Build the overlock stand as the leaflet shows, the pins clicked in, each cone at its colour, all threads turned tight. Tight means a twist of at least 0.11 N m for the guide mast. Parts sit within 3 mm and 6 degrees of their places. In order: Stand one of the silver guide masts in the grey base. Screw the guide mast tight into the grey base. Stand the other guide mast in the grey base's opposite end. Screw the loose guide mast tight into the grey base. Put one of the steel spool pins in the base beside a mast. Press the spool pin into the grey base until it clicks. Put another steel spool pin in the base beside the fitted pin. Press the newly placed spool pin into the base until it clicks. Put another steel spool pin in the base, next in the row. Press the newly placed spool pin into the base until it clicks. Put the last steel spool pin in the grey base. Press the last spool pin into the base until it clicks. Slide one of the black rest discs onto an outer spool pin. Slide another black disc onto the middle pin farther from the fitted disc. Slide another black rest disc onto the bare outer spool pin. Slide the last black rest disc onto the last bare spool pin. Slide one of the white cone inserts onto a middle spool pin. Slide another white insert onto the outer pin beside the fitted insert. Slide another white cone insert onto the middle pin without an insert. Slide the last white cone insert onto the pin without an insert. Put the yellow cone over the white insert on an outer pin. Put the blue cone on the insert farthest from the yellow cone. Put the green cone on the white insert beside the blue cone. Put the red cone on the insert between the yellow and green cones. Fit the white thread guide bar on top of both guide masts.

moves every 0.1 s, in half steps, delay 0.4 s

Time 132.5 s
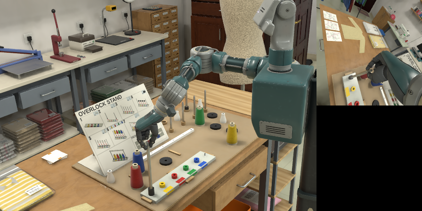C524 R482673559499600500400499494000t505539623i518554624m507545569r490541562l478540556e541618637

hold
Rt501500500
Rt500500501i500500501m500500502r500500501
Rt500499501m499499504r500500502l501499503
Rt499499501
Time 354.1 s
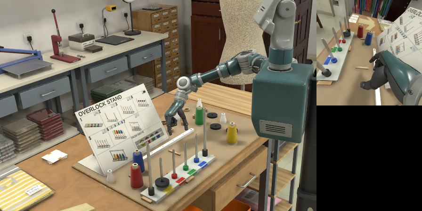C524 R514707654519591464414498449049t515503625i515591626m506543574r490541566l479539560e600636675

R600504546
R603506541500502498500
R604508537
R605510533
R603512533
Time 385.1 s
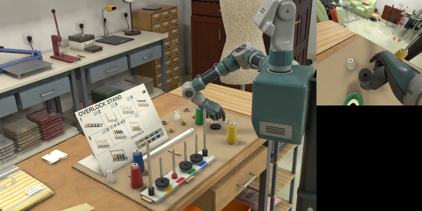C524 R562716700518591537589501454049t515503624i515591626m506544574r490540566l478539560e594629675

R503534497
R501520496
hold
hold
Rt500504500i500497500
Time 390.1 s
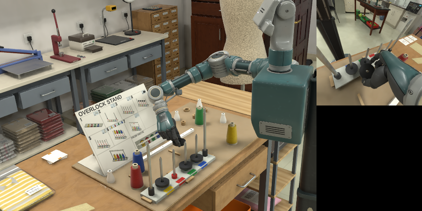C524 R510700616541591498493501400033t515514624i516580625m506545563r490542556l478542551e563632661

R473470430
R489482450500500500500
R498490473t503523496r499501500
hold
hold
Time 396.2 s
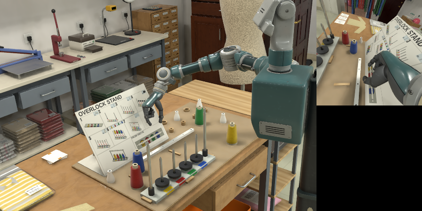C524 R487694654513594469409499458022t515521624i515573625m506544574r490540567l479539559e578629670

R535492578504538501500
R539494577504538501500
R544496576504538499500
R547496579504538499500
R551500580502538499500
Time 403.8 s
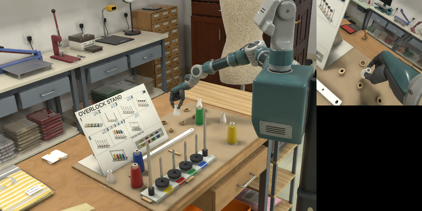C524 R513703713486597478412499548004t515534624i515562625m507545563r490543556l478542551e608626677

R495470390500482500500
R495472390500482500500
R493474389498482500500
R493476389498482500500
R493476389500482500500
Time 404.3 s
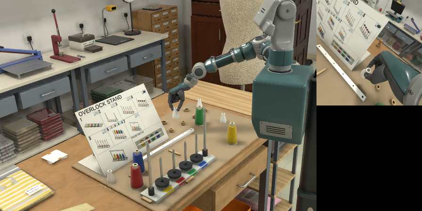C524 R511694685490597476406499535004t515534624i515562625m507545563r490543556l478542551e615619677

R493478389500482500500
R493480389500482500500
R493480389500482500500
R493480389498482500500e458484496
R493482389498482500500e447482491
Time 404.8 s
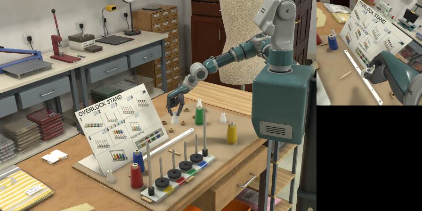C524 R509687657494597475402498519004t515534624i515562625m507545563r490543556l478542551e614617677

R491482389500484500500
R491484389500486500500
R493484389500486500500
R493486391500488500500
R494486396500490500500e429488477
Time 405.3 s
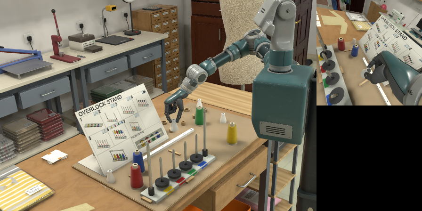C524 R507682628498596474400499503004t515534624i515562625m507545563r490543556l478542551e603613676

R496488415500492500500
R496492439
R500496467
R501498488
hold
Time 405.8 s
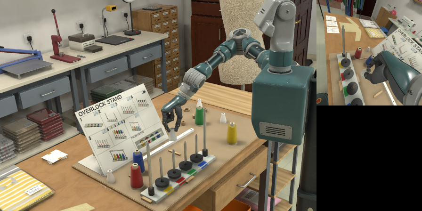C524 R505679603501597474400499492004t515534624i515562625m507545563r490543556l478542551e585611672

hold
hold
hold
R500502498
hold
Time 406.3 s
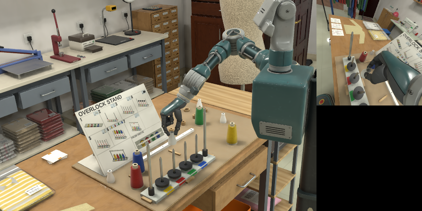C524 R505678592502597474401499489004t515534624i515562625m507545563r490543556l478542551e579610669

R500502498
hold
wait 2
R502500482
R503500470502500499500
R504504466504500499500
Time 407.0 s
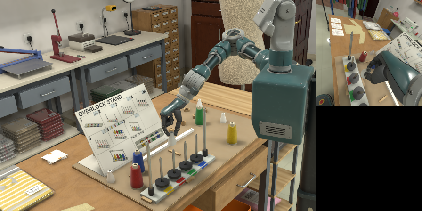C524 R504678592502597474401499489004t515534624i515562625m507545563r490543556l478542551e579610669

R503506470504500499500
R503514480
R503524488
R501544494e492526500
R501558496e488534497
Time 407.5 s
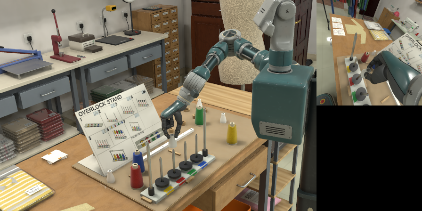C524 R505679587502597476401500489004t515534624i515562625m507545563r490543556l478542551e575611667

R501568496
R503574497
R503576497
R503570497
R501556496e495538495
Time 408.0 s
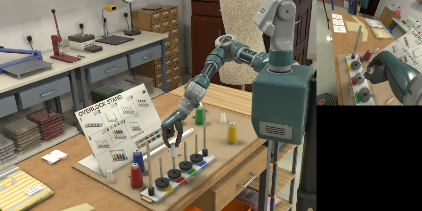C524 R505689585503597476401500489004t515534624i515562625m507545563r490543556l478542551e571616666

R501540496
R501520496
hold
R502500499
hold
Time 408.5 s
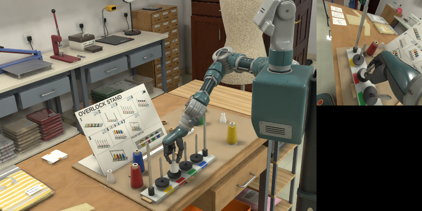C524 R505707585503597476401500489004t515534624i515562625m507545563r490543556l478542551e569630665

Rt501510497i501492498
Rt500503499i500497499
Rt500499500i500501500
Rt500498500i500501500
Rt500498500i500502500
Rt500498500i500502500
Rt500493500i500505500m500500502r500499501l500499501
Rt500493500i500505500m500499505r500499502l500500503
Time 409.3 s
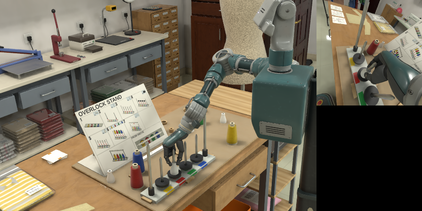C524 R505708585502597476401500489005t515534624i515563625m507545563r490543556l478542551e569632665

Ri500503500m500500506r500498506l500499504
Rt500497500m500500506r500499504l501498506
Rm499500505r500499507
Ri500501500m499500502l501500502
R500496498m500500502r500499503l500500502
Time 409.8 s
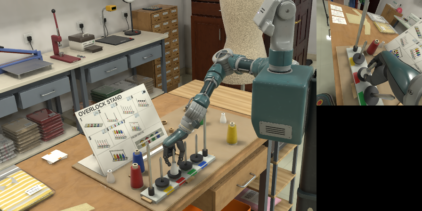C524 R505708585502597476401500489015t515527624i515568625m507545565r490542557l478541552e569632665

R500478502m500500502r500500502
R498456508t500497500i499503500
R491432520498504500500l501499501
R480420534496506499500m500499501
R456428545496508499500e517434508
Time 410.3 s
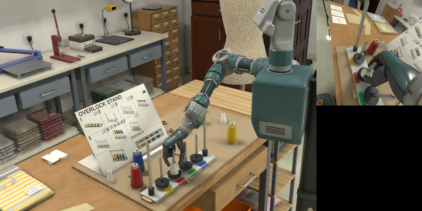C524 R505708585503597476401500489018t515524624i515570625m506545571r490540565l478540558e569632665

R434448552494512501500m500499501e501448496
R413472547492514500500
R401492536492514500500
R394510520492514500500
R396522504491516502500e439522461
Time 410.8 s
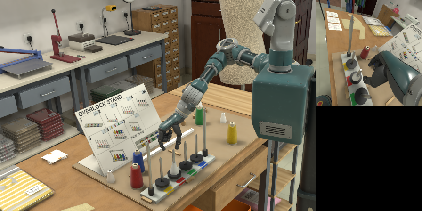C524 R500692593502597474400500493022t515521624i515573625m506544574r490540566l479539560e573619668

R400530489493516503500
R401534477493516503500
R405542465493516503500
R409546460493516503500
R413552459493514503500e436556421
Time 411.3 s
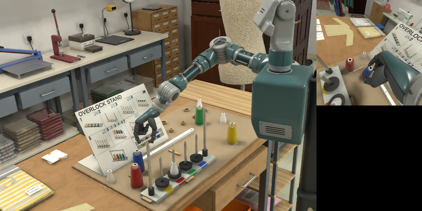C524 R474691601498594466400500506022t515521624i515573625m506543574r490540566l479539560e563617661

R420554463493512503500e445556419
R440550476497508503500e464552434
R461540491499506504500e475542451
R482524500500504502500e490526473
hold
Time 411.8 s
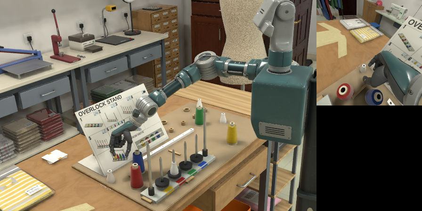C524 R448701593492591460402500519022t515521624i515573625m506543574r490540566l479539560e545630644

hold
hold
hold
hold
R503508497
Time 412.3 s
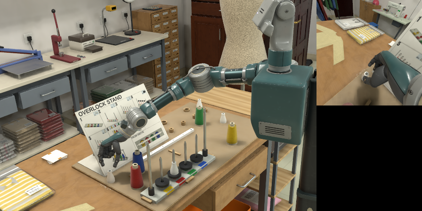C524 R438710591489590458403500524022t515521624i515573625m506543574r490540566l479539560e540638634

R501518496
R501528496
R503534497
R502530499
R502522499
R503510497
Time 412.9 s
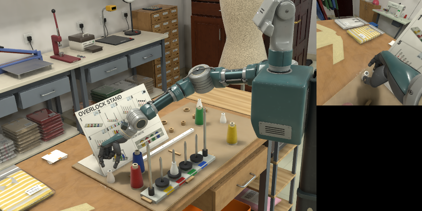C524 R438712591489590458403499524022t515521624i515573625m506543574r490540566l479539560e540639633

hold
hold
Rt500502500i500499500
Rt500504500i500496500
Rt500504500
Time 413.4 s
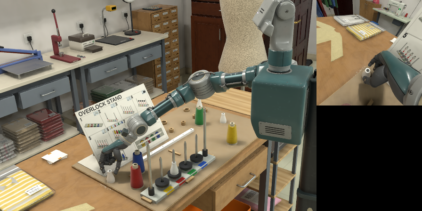C524 R438718591489590458403500524022t515521624i515573625m506543574r490540566l479539560e540644631

Rt500504500i500496500
Rt500503500i500496500
Rt500503500i500496500
Rt500503500i500496500
Rt500503500i500496500
Rt500503500i500496500
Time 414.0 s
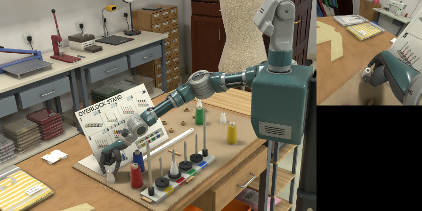C524 R438718591489590458403499524015t515526624i515569625m506543574r490540566l479539560e540644631

Rt500504500i500496500
Ri500496500
Rt500504500i501496500
Rt500502499i500498499
Rt500507498i501493498m500500498r500500498l500501498
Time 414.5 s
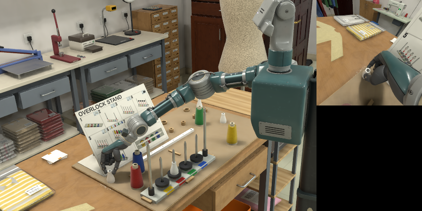C524 R438718591489590458403499524008t515530624i515563625m506543574r490540566l479539560e540644631

Rt501512496i502488496m500500497r500500497l501500497
Rt501513496i502487496m500500497l501500497
Rt501514496i502487496m500500497r500500497l501500497
Rm500500497r500500497
Rm500500497l500500498
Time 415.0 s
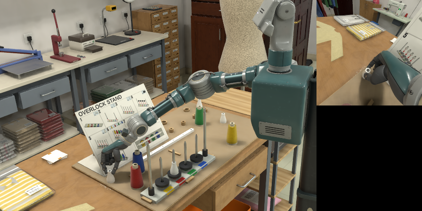C524 R438718591489590458403499524005t515532624i516561625m506543573r490540565l479539559e540644631

Rm500500497r500500497l500500498
hold
Rm500500497r500501497l500501498
hold
Rt502513496m500500497r500501498l500501498
R504498499
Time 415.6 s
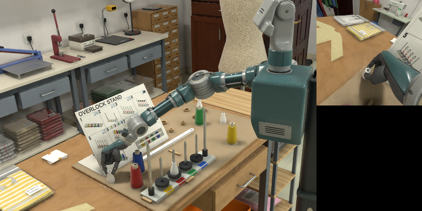C524 R438718591489590458403499524004t515533624i516560625m506544568r490540560l479539554e540644631

hold
Rm500501498r500501499l500501499
hold
hold
R503480497t501513496r499501499
R507458497500498500500
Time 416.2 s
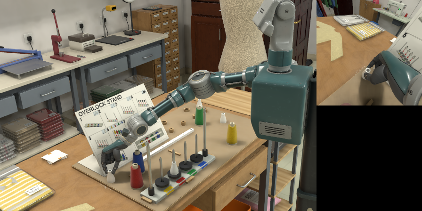C524 R438718591489590459403499524004t516533624i516560625m507544564r490541557l478541552e540644631

R521434499500492500500e510456535
R537420499500488500500e519442550
R554416496500484500500e529440558
R565422493500480500500e534450557
R574430491500478500500e542452557
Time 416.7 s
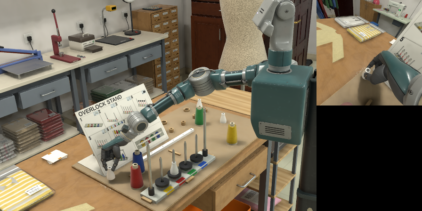C524 R439713591490590458403499523005t516533624i516560625m507545562r490542556l478542551e540641633

R579436486500478498500e545458554
R582440482500476498500
R586444477500476500500
R587452471500476500500
R588458467500478498500e536474529
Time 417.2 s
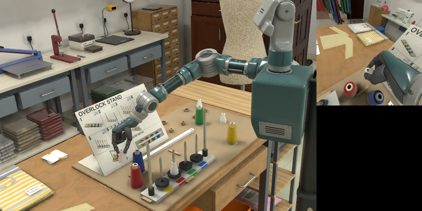C524 R455692590496590458400499507005t516533624i516560625m507545562r490542556l478542551e548626648

R589468463500480498500e533476524
R585478463500482500500e532482522
R569492467499486498500e523492516
R549500477499492498500
R526502486
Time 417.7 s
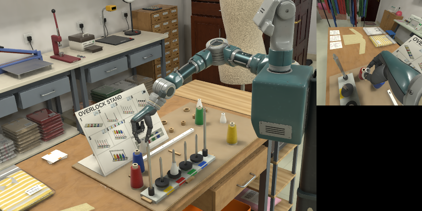C524 R478679584504591458401499487005t516533624i516560625m507545562r490542556l478542551e560617659

R510502494500498500500
hold
hold
hold
hold
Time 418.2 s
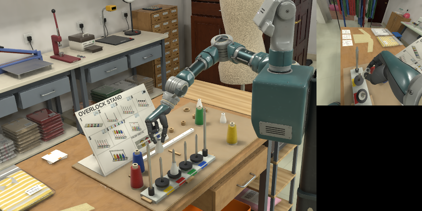C524 R491678578508591458402499479005t516533624i516560625m507545562r490542556l478542551e565615663

hold
R501500496
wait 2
R504502482501500502500
R505502470501500504500
R506506465501500504500
R505510470
R505518479500500502500
R503524488
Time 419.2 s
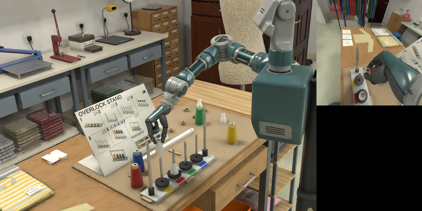C524 R491678577508591459402498478005t516533624i516560625m507545562r490542556l478542551e565615662

R501540494
R501556496e493536496
R501570496
R501574496
R503574497
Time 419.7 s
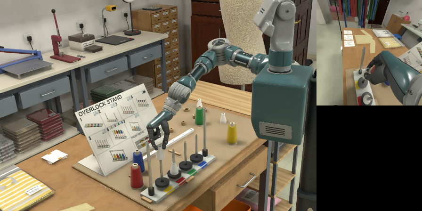C524 R492682572506591458403496478005t516533624i516560625m507545562r490542556l478542551e562619661

R502570499
R500556498e499538494
R500540498e497524493
R501520496e497512495
hold
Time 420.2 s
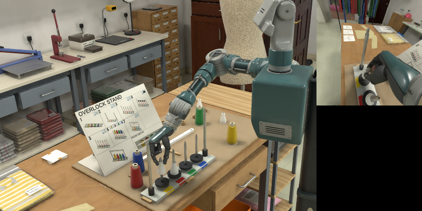C524 R492699571506591458402496478005t516533624i516560625m507545562r490542556l478542551e561631659

hold
hold
Rt500506498i501493498
Rt499500500i500499500
Rt500499500i500501500
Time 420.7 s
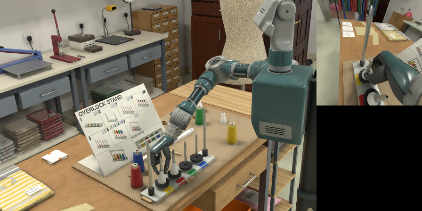C524 R492708571506591458402496478004t516533624i516560625m507545562r490542556l478542551e561638658

Rt500499500i500502500
Rt500498500i500502500
Rt500497500i500503500
Rt500493500i500507500m500499504r500500503l500499503
Rr500499504
Rt500496500m500499509r501497504l501498506
Rm500499507r500499505l501499503
Rm500500506r500500504l500501503
Rr500500504l500500502
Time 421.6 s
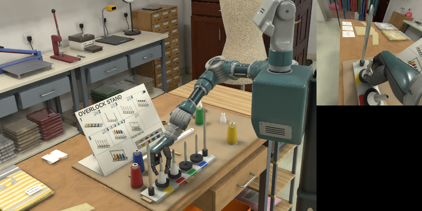C524 R492709571506591458402496478014t515526624i516567625m507544564r490542558l478541552e561638658

R501488502m500501502r500500502
R499468512r500500502
R496448526500502500500t500497500i500503500l501500501
R494434542502506500500
R497432563502512500500i499502500e534434529
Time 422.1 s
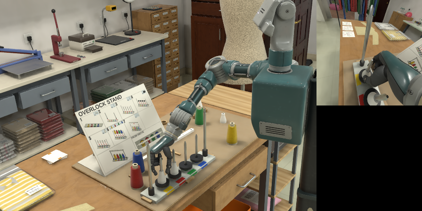C524 R492708571506591458402496478018t515524624i516570626m507543573r490540564l478540558e561638658

R499440582502516500500l500499501
R504454596502518499500
R511468601504520499500
R516476605504520499500
R523484604504522499500e575482530
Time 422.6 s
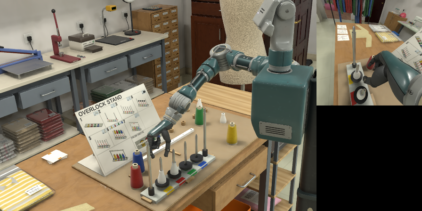C524 R491694583503591459401496484022t515521624i515573626m507544574r490541566l479540559e566626663

R529492603504524499500e578488527
R535498603504524499500e581496523
R542502602504524499500e586502520
R544504599504526499500e587506516
R550508594502526499500e584508512
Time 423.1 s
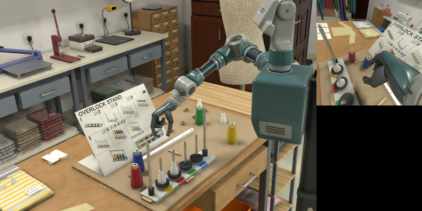C524 R495687612495592462400496504022t515521624i515573626m507544574r490541566l478539560e584618672

R554510593505526497500
R558514592505526497500
R561516588505528497500
R566516586505528497500
R569518582503526497500
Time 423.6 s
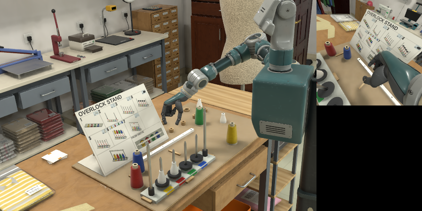C524 R506688639488593466404497527022t515521624i515573626m507544574r490541566l478539560e607618677

R572518579503526497500
R574520577505526497500
R577522574505526497500
R578524572503526497500
R580524570503524497500e568516473
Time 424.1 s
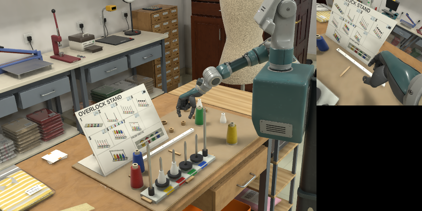C524 R523692663483595473413498550022t515521624i515573626m507544574r490541566l478539560e629622676

R582524569503524497500e563516470
R585524567502524499500e559514469
R585524565502522499500e553510467
R586526563503520497500e548508470
R584526561503518497500e541506473
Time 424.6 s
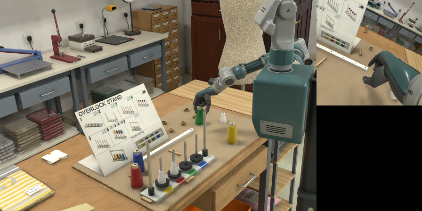C524 R544699684480596480427499568022t515521624i515573626m507544574r490541566l478539560e648625670

R582528563501516496500e530506478
R574526563500514498500
R550520557502510499500
R520512546
R499504531
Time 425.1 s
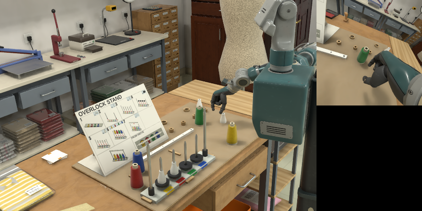C524 R566706702478597485441499581022t515521624i515573626m507544574r490541566l478539560e662628662

R495500513500500500500
hold
hold
hold
hold
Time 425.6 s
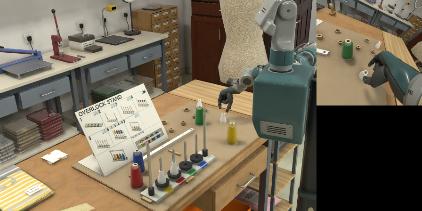C524 R575710715478597487446499584022t515521624i515573626m507544574r490541566l478539560e662627662

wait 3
R497506495
R497516495
R499528496
R499532498
R501528496
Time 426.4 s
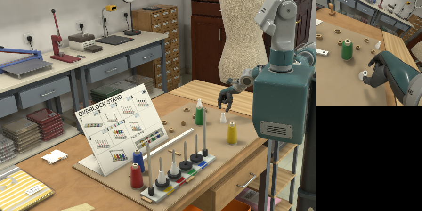C524 R575710715478597487446499584022t515521624i515573626m507544574r490541566l478539560e662627662

R501520496
R501512496
hold
hold
Rt500503500i500496500
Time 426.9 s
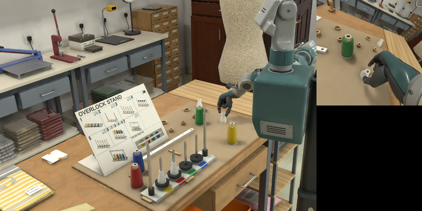C524 R574717715478597487446499584022t515521624i515573626m507544574r490541566l478539560e658627664

Rt500505500i500494500
Ri500494500
Rt500504500i500494500
Rt500503500i501494500
Rt500503500i501494500
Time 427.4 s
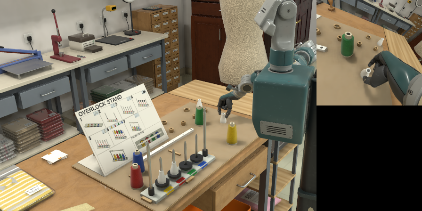C524 R574719715478597487446499584020t515522624i515571626m507544574r490541566l478539560e657627665

Rt500504500i501494500
Rt500504500i501494500
Rt500504500i501494500
Rt500503499i500495498
Rt501508497i501491496m500500498r500500498l501501498
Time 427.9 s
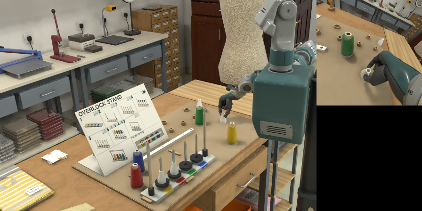C524 R574718715478597487446499584010t515528624i516562626m507544574r490541566l478539560e657627665

Rt501514496i502487495m500500497r500500497
Rt501515496i502487495m500500497l501501497
Rm500500497r500500497
Ri502486495m500500497r500500497l500500498
Rm500500497l500500498
